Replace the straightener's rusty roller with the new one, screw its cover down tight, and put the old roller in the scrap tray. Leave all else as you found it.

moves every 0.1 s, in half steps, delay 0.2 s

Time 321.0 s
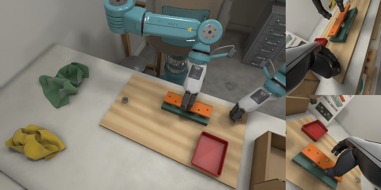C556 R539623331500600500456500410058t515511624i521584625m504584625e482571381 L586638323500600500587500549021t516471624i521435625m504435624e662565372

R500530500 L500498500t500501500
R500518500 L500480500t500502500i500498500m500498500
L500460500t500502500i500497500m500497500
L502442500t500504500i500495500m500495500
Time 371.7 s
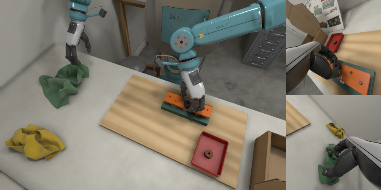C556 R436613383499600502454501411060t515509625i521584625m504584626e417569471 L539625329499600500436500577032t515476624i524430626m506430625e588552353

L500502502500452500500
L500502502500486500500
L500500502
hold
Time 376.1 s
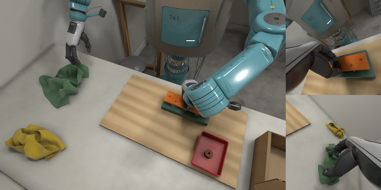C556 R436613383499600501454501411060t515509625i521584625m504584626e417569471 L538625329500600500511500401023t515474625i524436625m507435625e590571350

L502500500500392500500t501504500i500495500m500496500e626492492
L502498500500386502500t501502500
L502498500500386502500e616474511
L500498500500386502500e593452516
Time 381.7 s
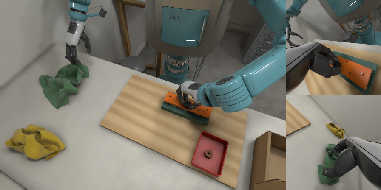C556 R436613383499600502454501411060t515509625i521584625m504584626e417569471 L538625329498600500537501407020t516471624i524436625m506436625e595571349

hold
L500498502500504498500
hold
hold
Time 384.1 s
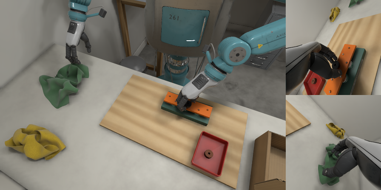C556 R436613383499600502454501411060t515509625i521584625m504584626e417569471 L538625330501600500578499563032t515477625i524430626m506430625e625554352

L498498500498386500500e406500488
L500500500498386500500
L500500500500384498500e393502500
L500502500501384498500e397502507
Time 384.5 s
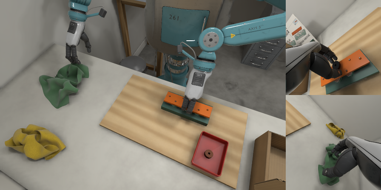C556 R436613383499600501454501411060t515509625i521584625m504584626e417569471 L538625329500600500510500599032t515477625i524430626m506430625e609555349

L500500500500386498500
L500500502500386498500
L501502504501386498500e418516518
L499502502502416500500e439492519
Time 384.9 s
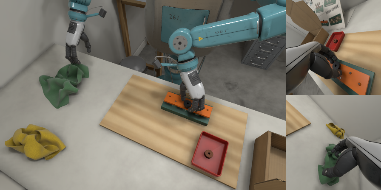C556 R436613383499600501454501411060t515509625i521584625m504584626e417568471 L538625329500600500432500574032t515477625i524430626m506430625e589559351

L498498500498462500500
hold
hold
Lt500497500i500501500m500501500
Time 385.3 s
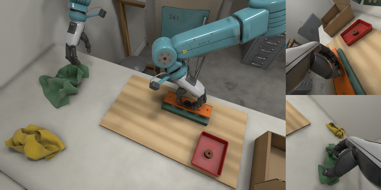C556 R436613383499600501454501411060t515509625i521584625m504584626e417569471 L538625329500600500406500533032t515477625i524430626m506430625e581558353

L500500500502504500500t500492500i500507500m500506500
L500500500500508500500i500511500m500511500
L500500500500518500500t500493500i500506500m500505500
L500500500500532500500t500499499i500501499m500502499
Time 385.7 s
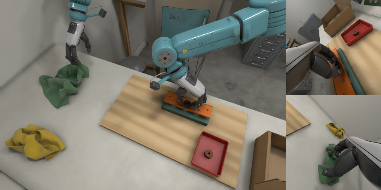C556 R436613383499600501454501411060t515509625i521584625m504584626e417569471 L538625329500600500406500535025t515473625i524433626m506433625e582558353

L500500500500564500500t500491497i499504498m500502498
L500500498500596500500t500485496i499507498m500505498e557468490
L500500500500610500500t501481494i499510497m500507497
L500500500500612500500t501482495i499509498e582472492
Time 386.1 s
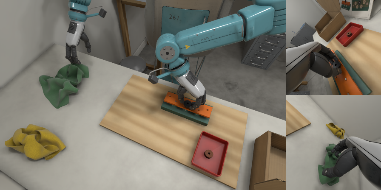C556 R436613383499600501454501411060t515509625i521584625m504584626e417569471 L538625329500600500425500566021t516472625i524436625m506436625e589554352

L500500500500614500500
L500498500500614502500e601488500
L500500500502612501500
L500500500500610500500e591500509
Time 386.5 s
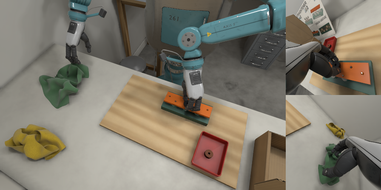C556 R436613383499600501454501411060t515509625i521584625m504584626e417569471 L538625329501600500498500600019t515471625i525436626m507436625e608549351

L500500500500600500500
L500500500502588500500e543486514
L500500502502580501500
L500500500500570502500
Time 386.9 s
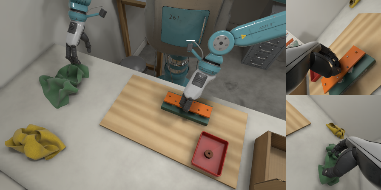C556 R436613383499600501454501411060t515509625i521584625m504584626e417569471 L538625329501600500568500573019t515471625i525436626m507436625e623548353

L498500500500562500500e514522497
L498500500500560500500e520556491
L500500500500564500500e518580487
L500500500500572500500
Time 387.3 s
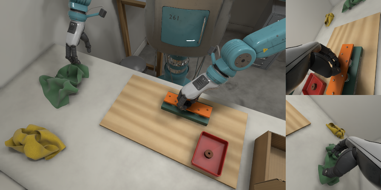C556 R436613383499600501454501411060t515509625i521584625m504584626e417569471 L538625329501600500595499531019t515471625i525436626m507436625e627553353

L500500500500578500500
L500500500500586500500
L500500500500600500500e428538485
L500500500500612500500
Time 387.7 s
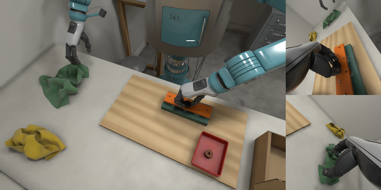C556 R436613383499600501454501411060t515509625i521584625m504584626e417569471 L538625329500600500598500479019t515470625i525436626m507436625e624567350

L500500502500614500500
L500500502500614500500e371506503
L500500502498614499500
L500500502498590499500
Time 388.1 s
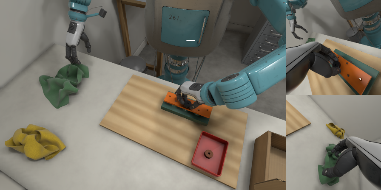C556 R436613383499600502454501411060t515509625i521584625m504584626e417569471 L538625329499600501553501415019t515471625i525436626m507436625e600572348

L500498502500546498500
hold
hold
hold
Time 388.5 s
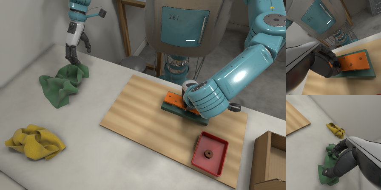C556 R436613383499600502454501411060t515509625i521584625m504584626e417569471 L538625329499600501504501400020t515471625i525437626m507437625e586572351

L500500502500500500500
hold
hold
hold
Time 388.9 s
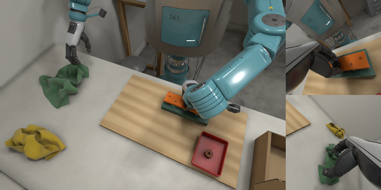C556 R436613383499600502454501411060t515509625i521584625m504584626e417569471 L538625329498600502503502400020t515472625i525437626m507437625e586572351

L500500500498496499500t501489497i499505498m500504499
L500498500497492497500t500498500i500501500m500501500
L500498502497482497500t500501500i500499500m500499500
L502498500498466499500t500501500i500498500m500498500
L502498500498434499500t500501500i500498500m500498500
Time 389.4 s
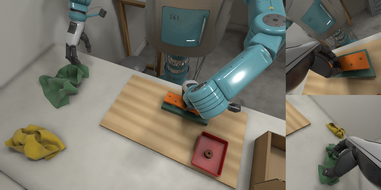C556 R436613383499600501454501411060t515509625i521584625m504584626e417569471 L538625329499600501508501400022t515473625i525436626m507436625e588572351

L501500498498404499500t501502500i500497500m500497500e614496486
L502500500500390500500t501504500i500494500m500495500
L502498500500386502500t500503499i499495500e625486504
L502498500500386502500
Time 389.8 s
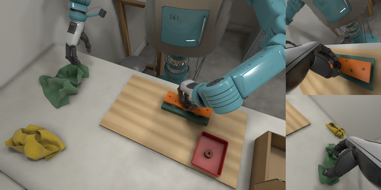C556 R436613383499600501454501411060t515509625i521584625m504584626e417569471 L538625329501600499558499418027t515475625i525434626m507434625e609572348

L502500500499388502500t500500499e589452517
L500500500499404502500
L500498500499422502500e528438514
L500500500500432502500
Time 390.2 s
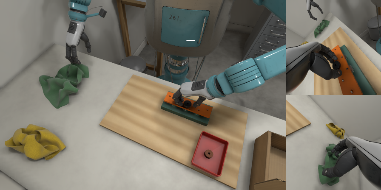C556 R436613383499600501454501411060t515509625i521584625m504584626e417569471 L538625329501600499599499486033t515477624i524429626m507430625e627563351

L500500500500434502500
L500500502500436502500e495468505
L499498502500436502500e492492500
L500500500500430500500
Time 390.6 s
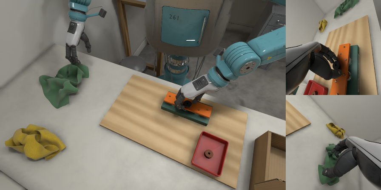C556 R436613383499600501454501411060t515509625i521584625m504584626e417569471 L538625329501600500593499536033t515477624i524429626m507430625e627553353

L500500498500416500500
L498498499500402500500
L498498499498394500500e425496488
L500500498498388500500
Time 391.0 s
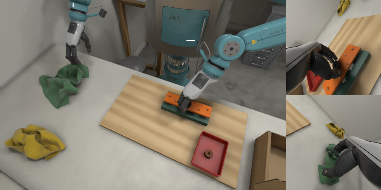C556 R436613383499600501454501411060t515509625i521584625m504584626e417569471 L538625329500600501560499580033t515477624i524429626m507430625e621553351

L500500498500386500500e396504495
L500502500500386498500
L500502502500386498500
L499502502501386498500e410526510
